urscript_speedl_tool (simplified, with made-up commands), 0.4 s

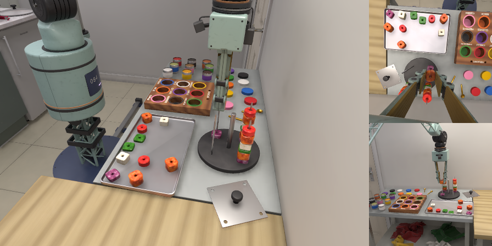R 109 352 599, 0 100 0, 26 0 97, 31. Camera 1365, 1 59 81, 100 -1 0

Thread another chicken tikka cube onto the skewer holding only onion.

speedl(in_tool([0.001, 0.000, 0.165, 0.00, 0.00, 0.00]), a=5)
rq_move(214)
